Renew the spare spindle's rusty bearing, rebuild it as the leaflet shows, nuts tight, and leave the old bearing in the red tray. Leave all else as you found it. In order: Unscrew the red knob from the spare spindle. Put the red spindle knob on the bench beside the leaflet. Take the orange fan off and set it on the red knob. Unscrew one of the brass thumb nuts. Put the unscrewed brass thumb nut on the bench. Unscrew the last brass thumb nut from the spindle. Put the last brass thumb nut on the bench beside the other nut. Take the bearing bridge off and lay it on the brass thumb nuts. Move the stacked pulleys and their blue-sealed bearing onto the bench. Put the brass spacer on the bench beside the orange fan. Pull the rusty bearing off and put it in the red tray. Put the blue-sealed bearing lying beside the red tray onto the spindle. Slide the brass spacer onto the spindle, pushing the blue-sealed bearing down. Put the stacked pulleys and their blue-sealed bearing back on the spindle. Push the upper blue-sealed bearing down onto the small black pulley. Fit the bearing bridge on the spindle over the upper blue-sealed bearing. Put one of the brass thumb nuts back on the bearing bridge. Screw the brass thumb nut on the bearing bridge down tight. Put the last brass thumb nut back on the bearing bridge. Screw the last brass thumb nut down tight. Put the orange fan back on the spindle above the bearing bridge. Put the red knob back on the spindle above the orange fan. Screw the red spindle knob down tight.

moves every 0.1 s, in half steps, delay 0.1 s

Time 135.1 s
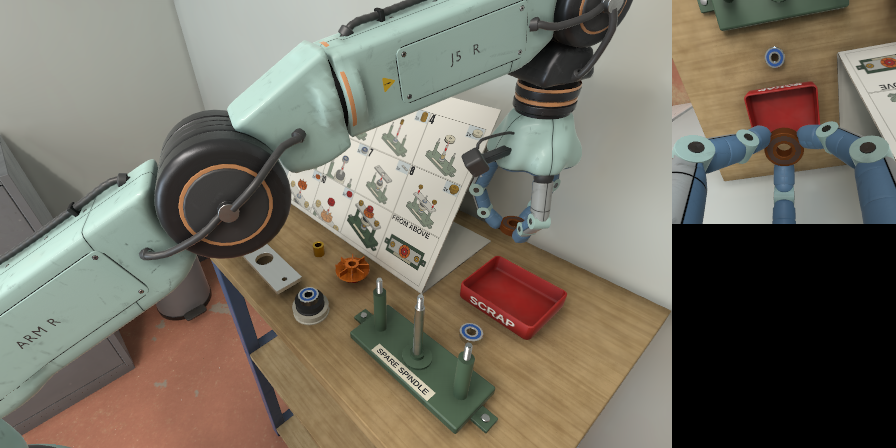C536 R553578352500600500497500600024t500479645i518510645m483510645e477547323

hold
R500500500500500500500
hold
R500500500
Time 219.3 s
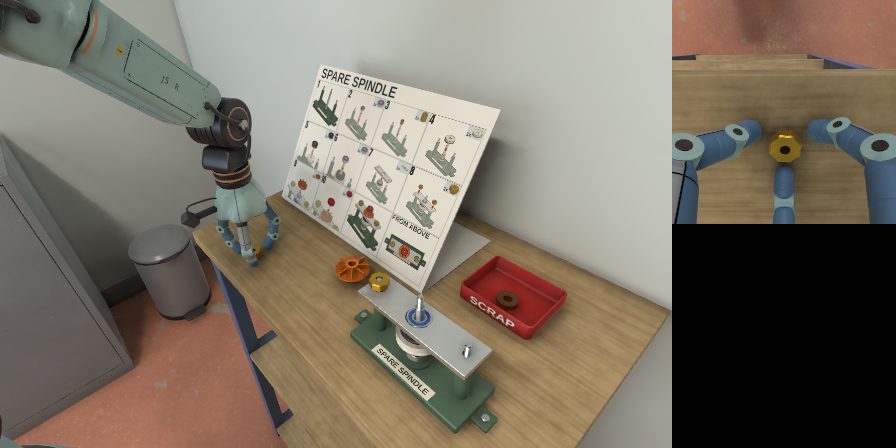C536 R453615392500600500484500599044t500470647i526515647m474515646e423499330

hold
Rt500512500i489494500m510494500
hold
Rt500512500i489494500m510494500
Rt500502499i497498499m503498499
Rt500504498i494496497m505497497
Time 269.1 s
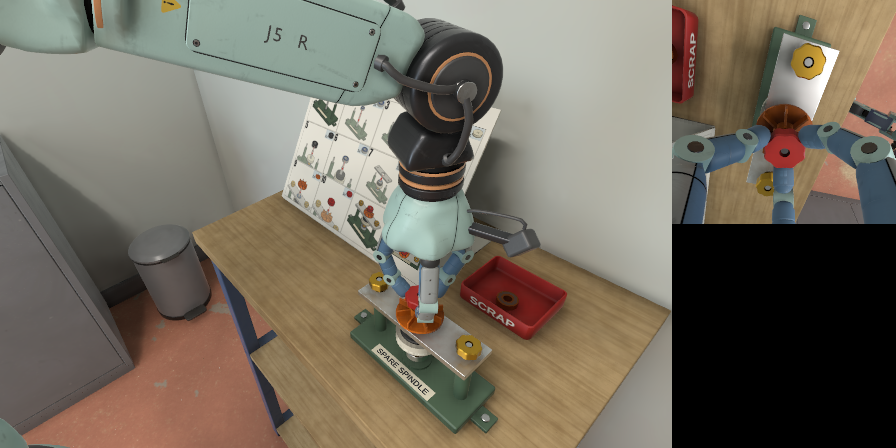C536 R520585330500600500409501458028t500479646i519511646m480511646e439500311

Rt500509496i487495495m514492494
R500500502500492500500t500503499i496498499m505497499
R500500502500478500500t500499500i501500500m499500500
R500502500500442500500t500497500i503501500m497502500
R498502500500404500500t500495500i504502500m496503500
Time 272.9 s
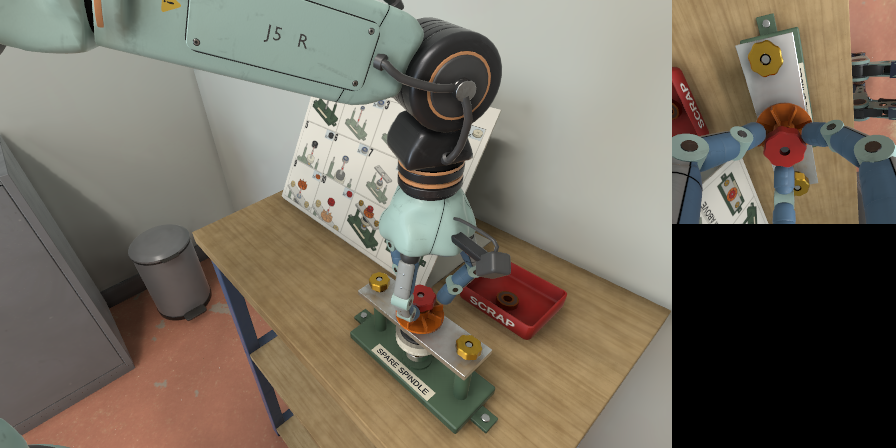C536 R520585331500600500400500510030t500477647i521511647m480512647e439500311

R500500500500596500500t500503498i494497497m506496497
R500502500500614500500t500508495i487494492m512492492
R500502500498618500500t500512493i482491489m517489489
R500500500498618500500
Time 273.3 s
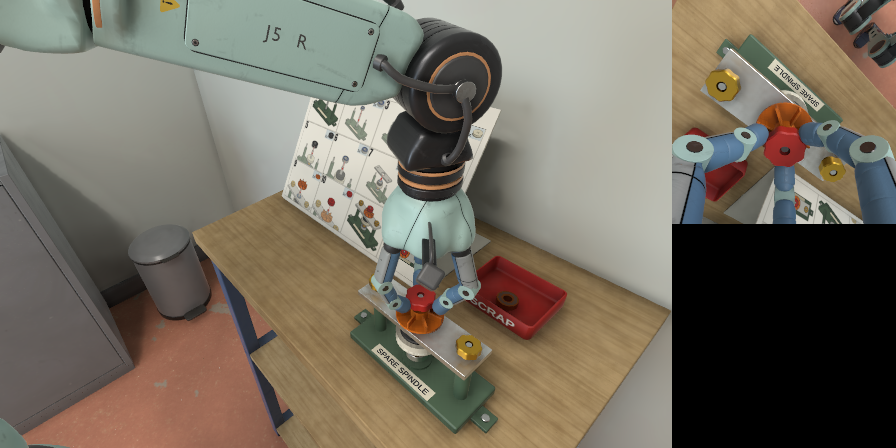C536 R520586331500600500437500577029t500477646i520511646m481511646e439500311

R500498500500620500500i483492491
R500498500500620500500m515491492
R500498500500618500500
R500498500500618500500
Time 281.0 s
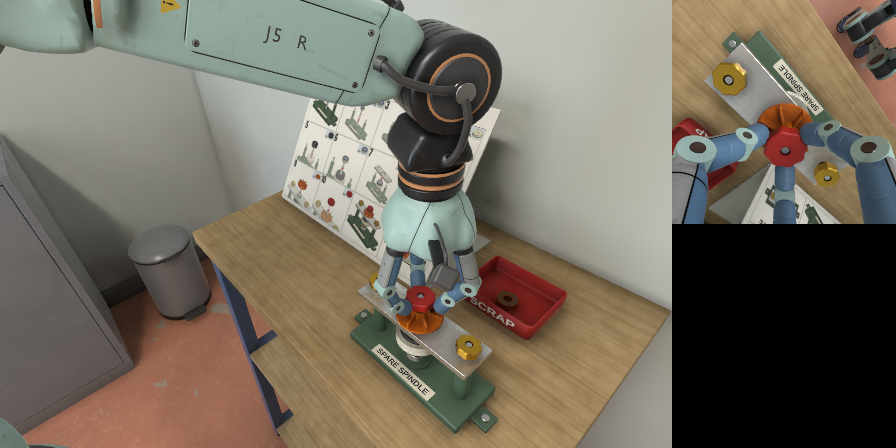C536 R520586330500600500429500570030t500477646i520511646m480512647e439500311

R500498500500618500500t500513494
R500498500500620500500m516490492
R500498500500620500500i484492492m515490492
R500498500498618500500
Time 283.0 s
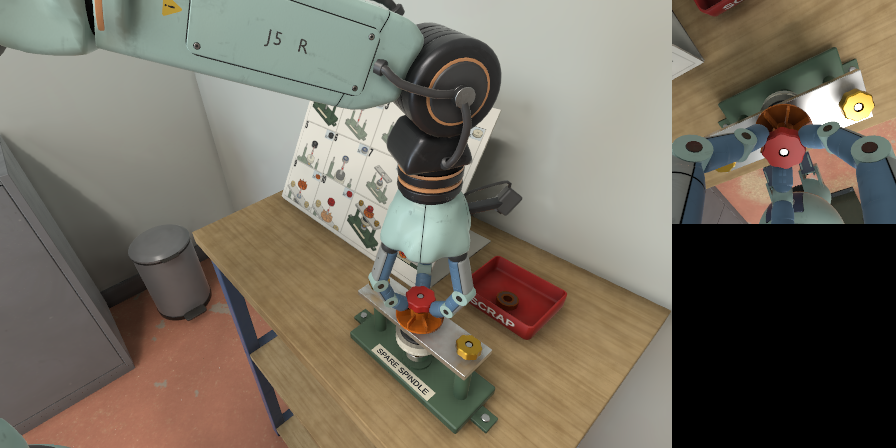C536 R520586331501600500453500412028t500477646i519511645m480510646e439500311

R502498498498612500500
R500498498500568500500i486492493
R500498498500526500500
hold
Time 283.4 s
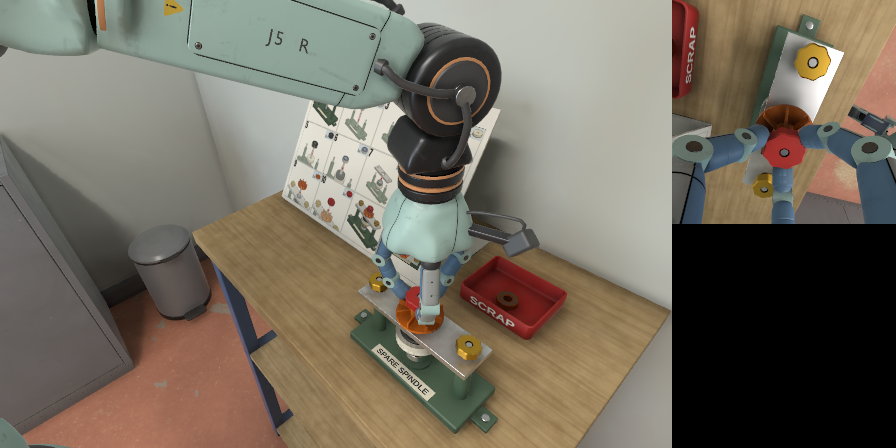C536 R520586331500600500410500457028t500478646i519511645m480510646e439500311

hold
R500498498500492500500t500510496i490493495m513494494
R500498498500478500500t500503499i496498499m504498499
R500498498500440500500t500499500i501500500m499501500
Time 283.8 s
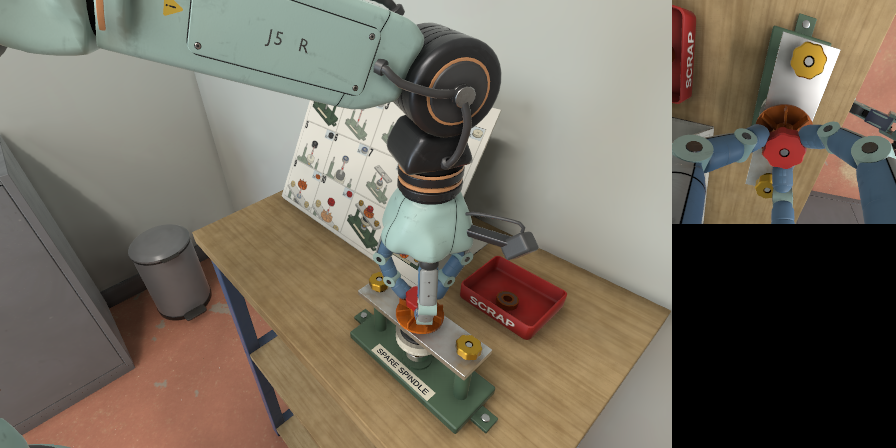C536 R520586331500600500411500455029t500478646i519511645m480510646e439500311

R500498500500404500500t500497500i503501500m498502500
R500498500500388500500t500495500i505502500m497503500
R500500500500386500500
R500500500502386500500
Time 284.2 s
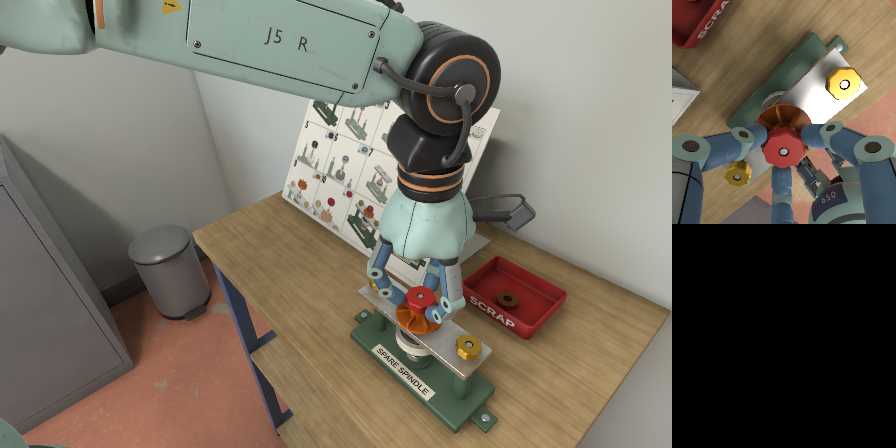C536 R520586330501600500460500408036t500473646i522513646m476512647e439500311

R500502500502384502500i502501500m498502500
R500500498500384500500t500499500
R500500500500384500500i502501501
R498500500502386500500t500499500
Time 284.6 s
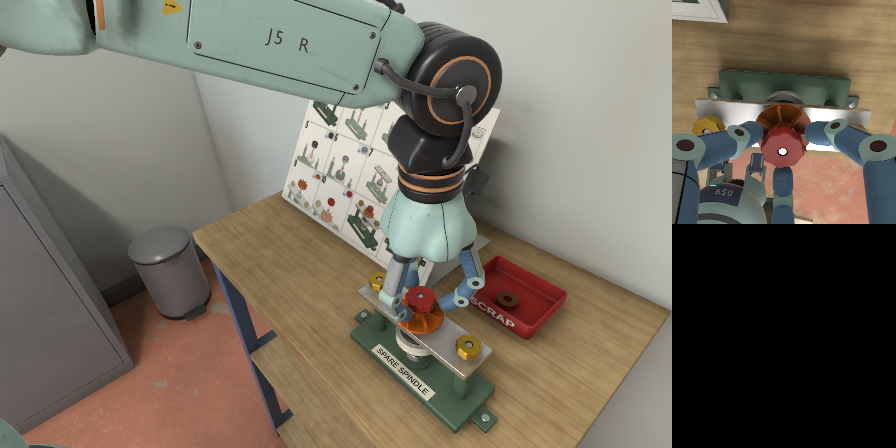C536 R520586330501600500543499410041t500471646i525514646m474514647e439500311

R500502500502384500500m500501500
R500500500500386500500t500499500
R500500500500384500500
R500500500500386500500
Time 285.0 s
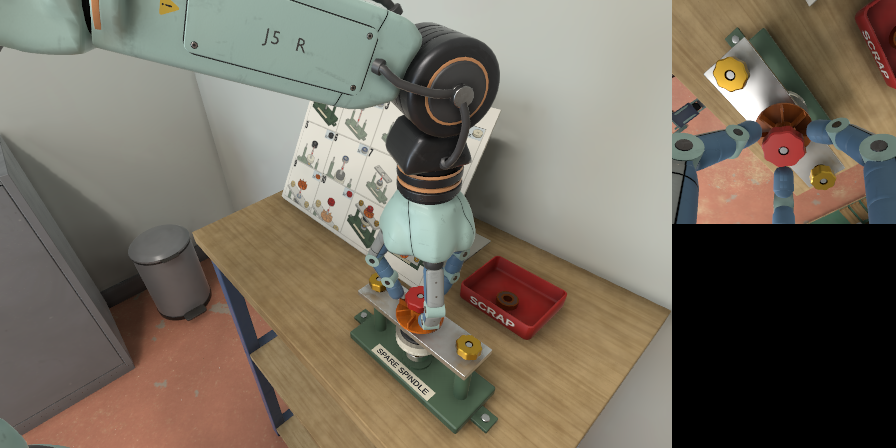C536 R520586330501600500597499474043t500470646i526515647m474515647e438500311

R500500500500386500500
R500500500500384502500
R500500500500392502500
R502500500500432500500
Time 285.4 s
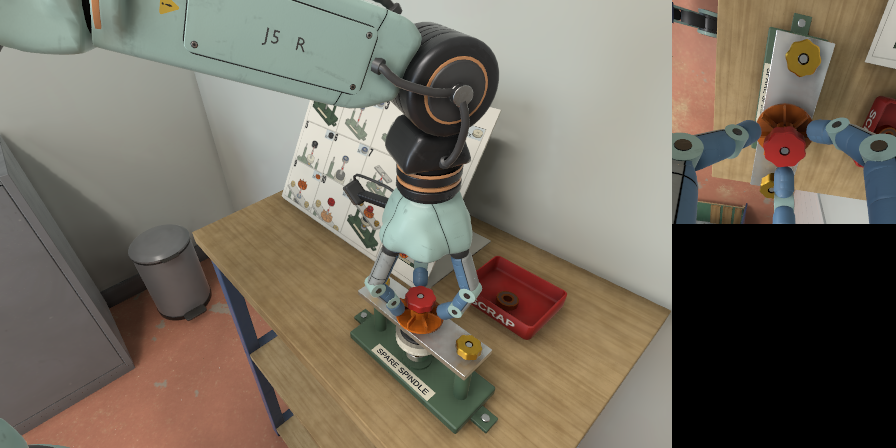C536 R520586330500600500584500555043t500470646i526515647m474515647e439500311

R500500500500476500500
R500500500500496500500
hold
hold
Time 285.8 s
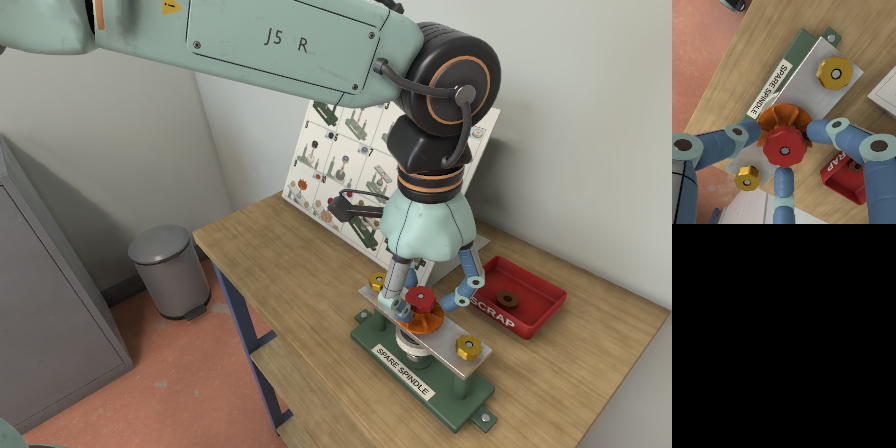C536 R520586330500600500571500571043t500470646i526515647m474515647e439500311

R498500500500508500500t500505500i494497500m505497500
R498500500500522500500t500511500i489494500m510494500
R500500500500556500500t500511500i489493500m511494500
R500502500500590500500t500506500i498499499m505497499
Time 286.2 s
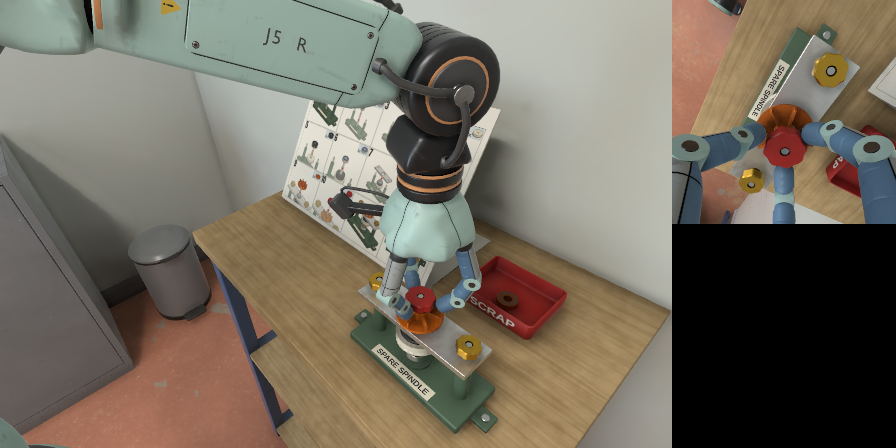C536 R520586330500600500584500555030t500477647i521512648m480512648e439500311

R500502500500606500500t500503497i492496495m506496496
R500502500500604500500t500509495i485493491m512492492
R502502502498588500500t500514492i478488487m518488488
R500500500498574500500i479489489m518489490
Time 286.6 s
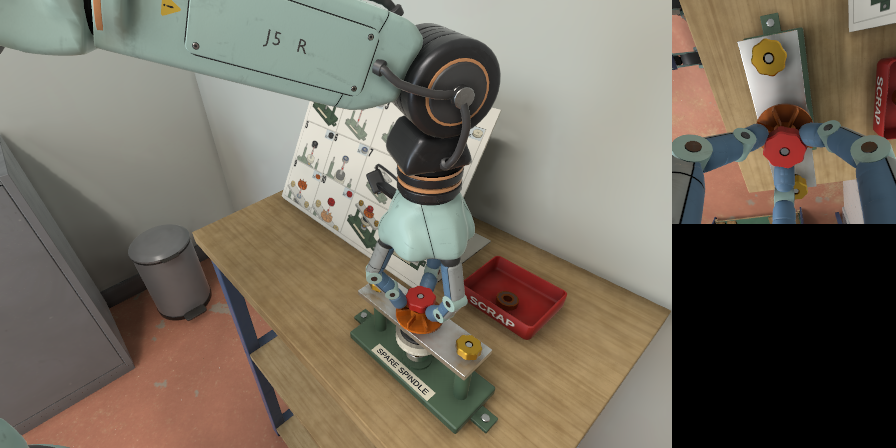C536 R520586330500600500599500485028t500477646i520511646m481510646e439500311

R500498500500568500500i480490490m518491491
R500498500500566500500t500511495i483492492m515493493
R500498500500566500500
R500498500500564500500
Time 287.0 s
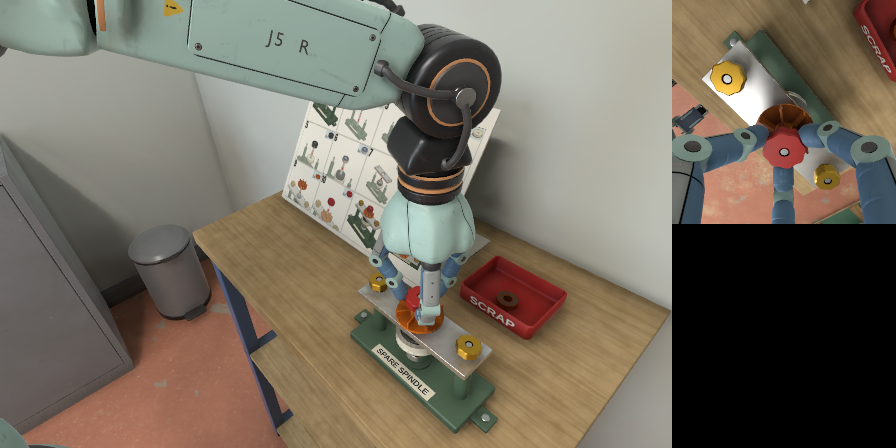C536 R520586330500600500579500439028t500477645i520511646m481510646e439500311

R500498500500564500500
R502498500498564498500
R502498500498566498500
R500498500500566500500t500513495i483491492m516492492
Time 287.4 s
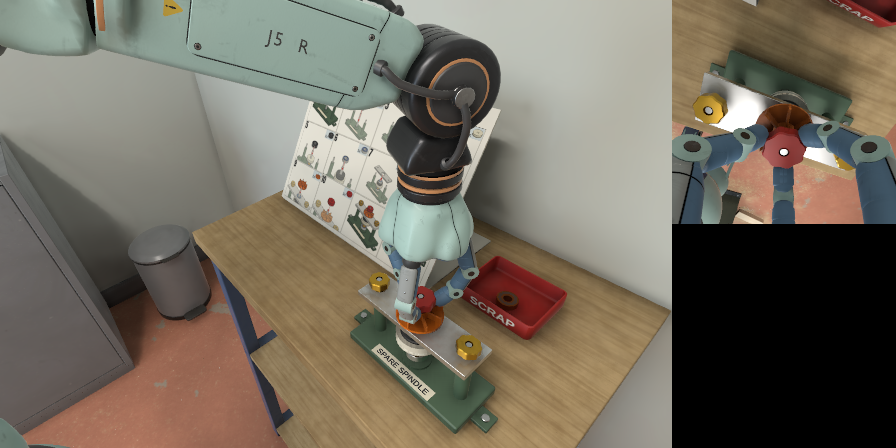C536 R520586331500600500541500409028t500477646i520510646m481511646e439500311

R502498500500564500500t500514494i480491490m517490491
R502498500500566500500m516488491
R502498500500568500500i478494490
R500498498498568500500i478497490m514484490
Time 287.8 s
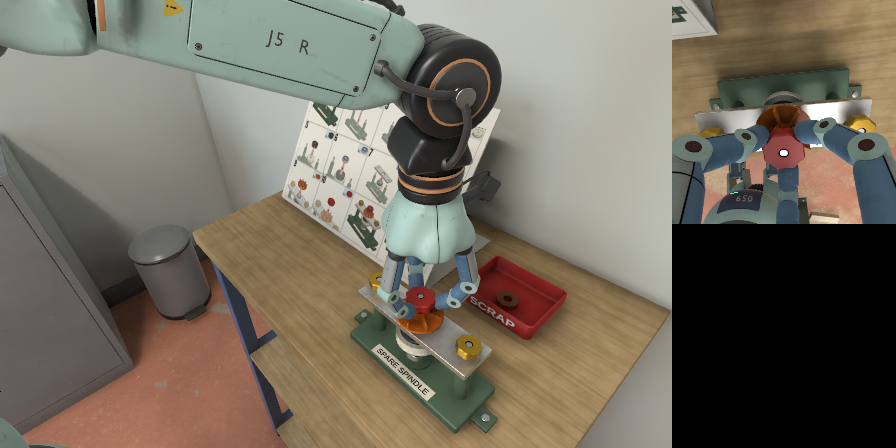C536 R520586331500600500494500400027t500478645i521505646m484515646e439500311

R500498500498564500500i478500491m513482490
R500498500500562500500i477502491m512480490
R498498498500548500500
R498498500500534500500i476504490m511477489
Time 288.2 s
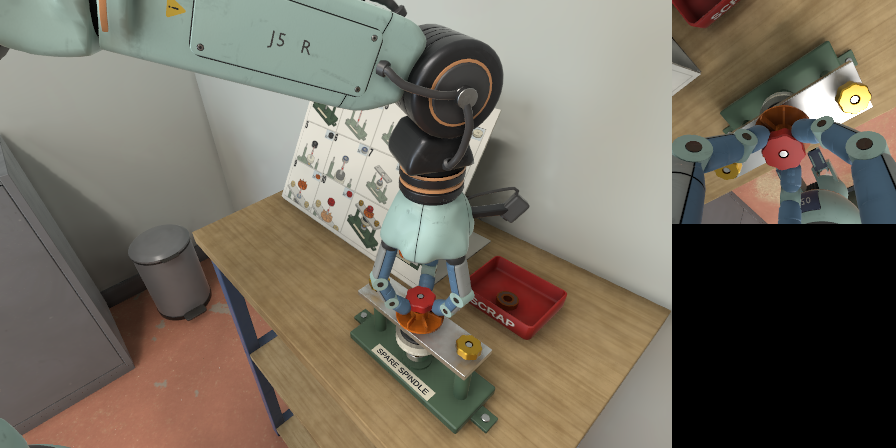C536 R520587331500600500454500411027t500478645i521503645m485517646e439500311

R500500500500488500500i475507490m509475489
Ri474509490m508473489
hold
hold
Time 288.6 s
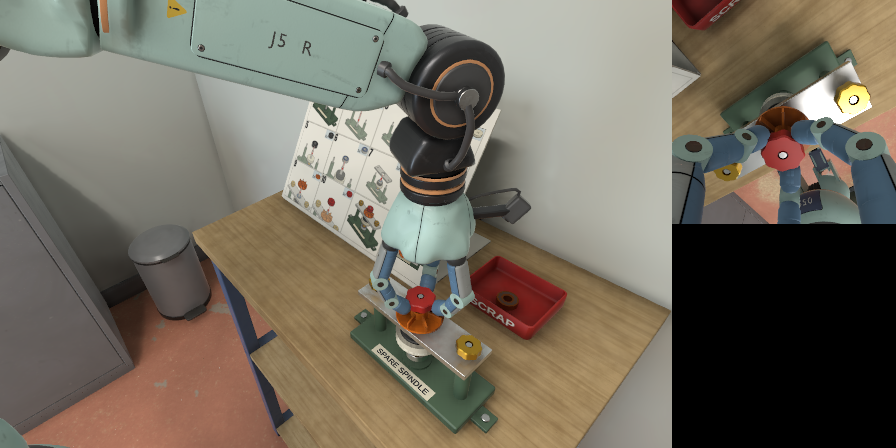C536 R520587330500600500459500409027t500478645i520504645m483516646e439500311

hold
Rt500507497i488500496m509488495
Rt500501500i499500500m501499500
Rt500498500i502501500m498501500
Rt500496500i503503500m496501500
Rt500490500i508509500m490502500
Rt500479500i519516500m480506500
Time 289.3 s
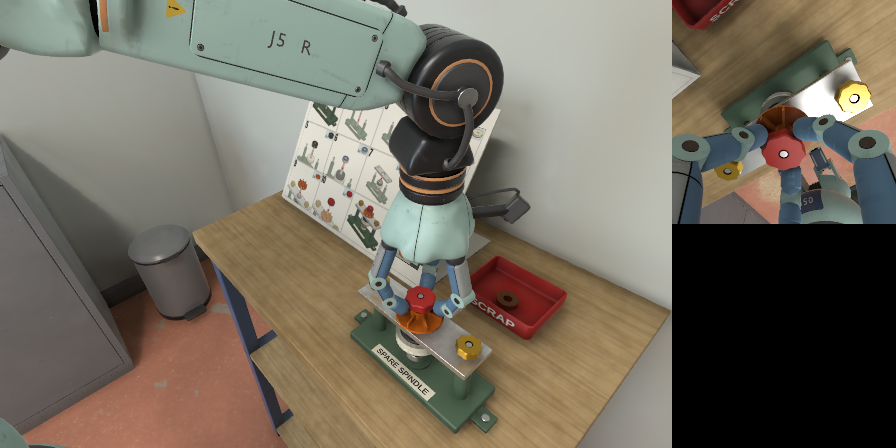C536 R520587331500600500458500409036t500474645i524506645m480518646e439500311

Rt500484501i516516501m483504501
Ri509511501
hold
Ri499501500
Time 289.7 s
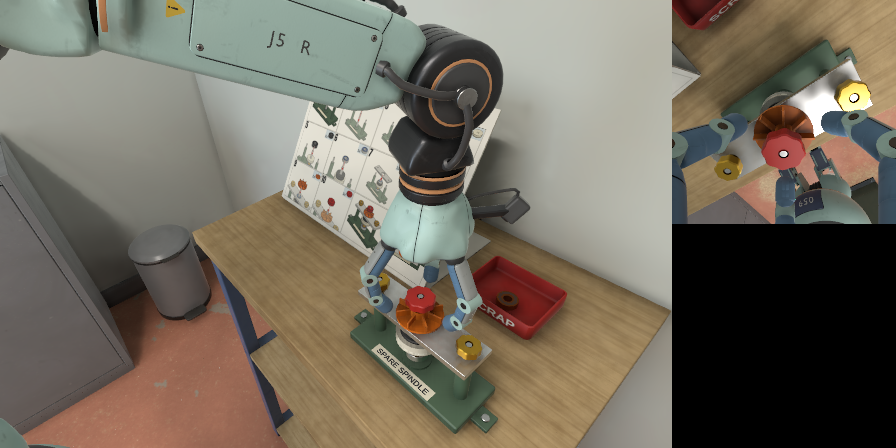C536 R520587331500600500458500409069t500458646i538521647m464522647e439500311

R500488500t500499500m499500500
R500466500
R494452499
R483450494
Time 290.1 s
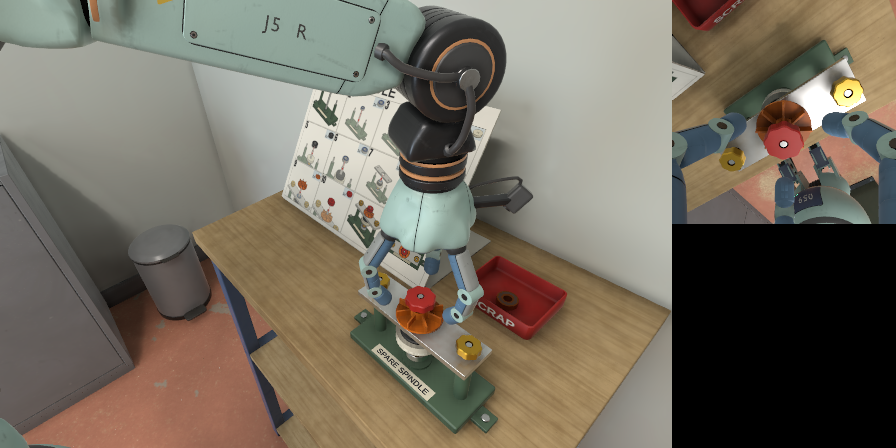C536 R520580330500600500458500409070t500457646i537521646m463522647e437499310

R462458487
R435466478
R414474472
R406478469
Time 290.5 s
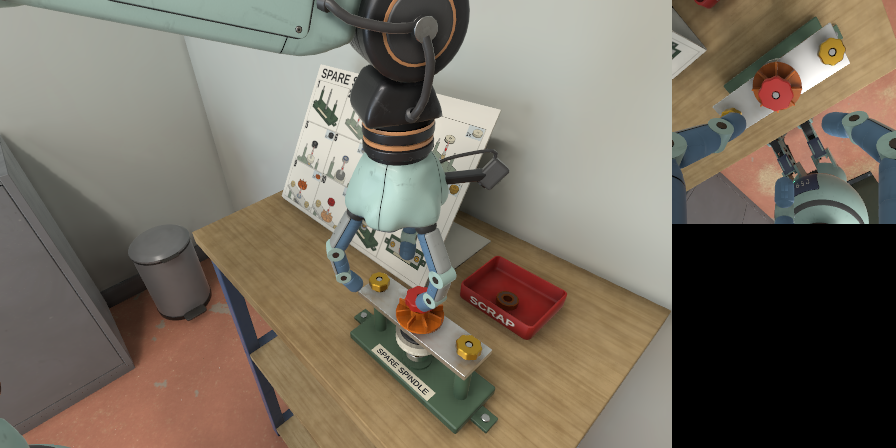C536 R507573326500600500458501409070t500457646i537521646m463522647e424493307

R416482472
R435486478
R456492485
hold
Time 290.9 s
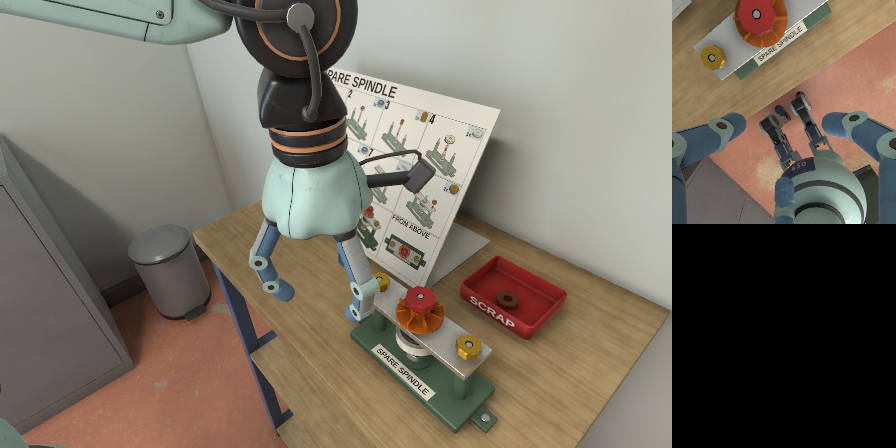C536 R492570321501600500458501409070t500457646i537521646m463522647e409489304

hold
hold
R500500500
hold
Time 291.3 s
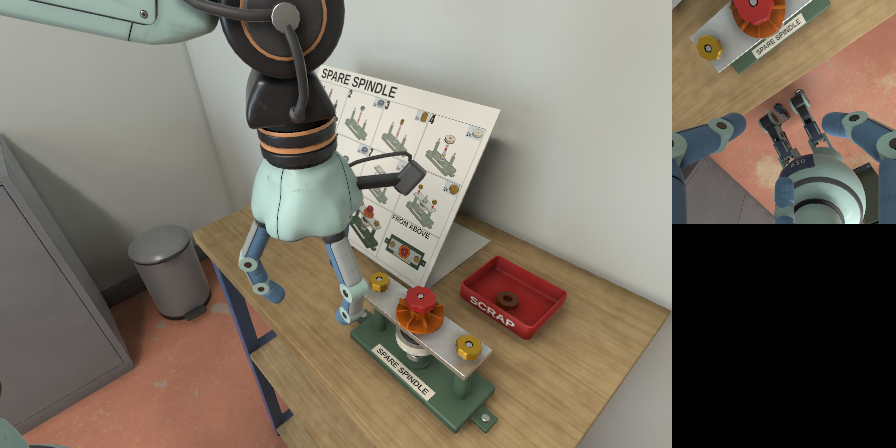C536 R492570321500600500458500409070t500457646i537521646m463522647e409489304

hold
hold
hold
hold
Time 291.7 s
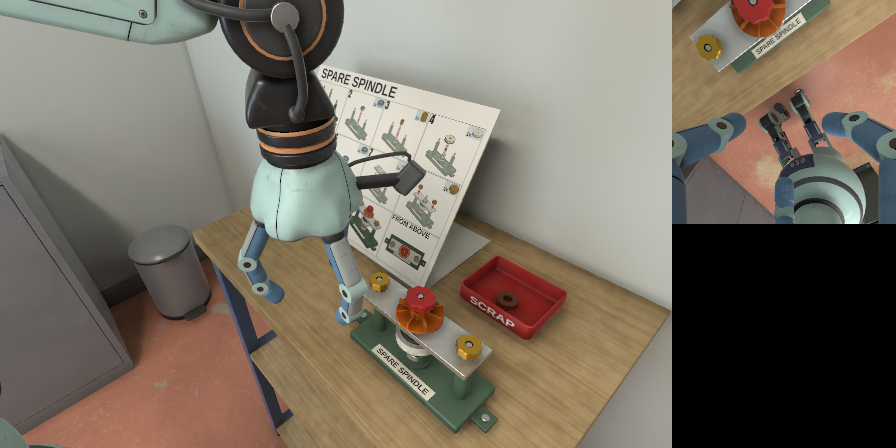C536 R492570321500600500458500409070t500457646i537521646m463522647e409489304

hold
hold
hold
hold
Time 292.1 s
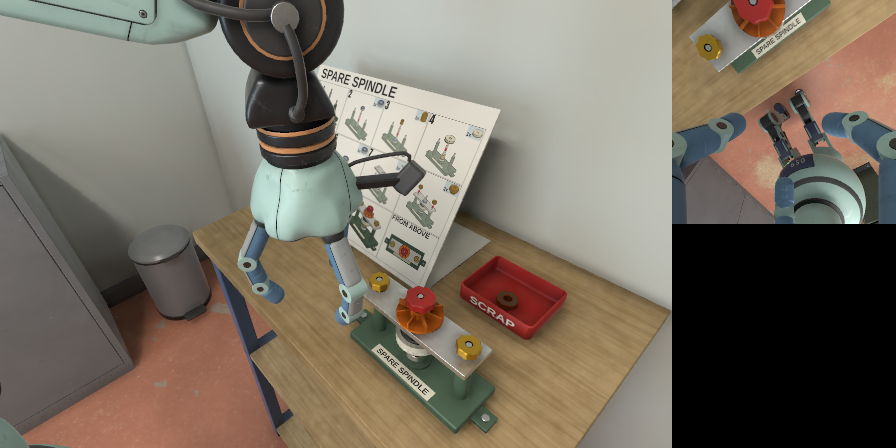C536 R492570321500600500458500409070t500457646i537521646m463522647e409489304

done
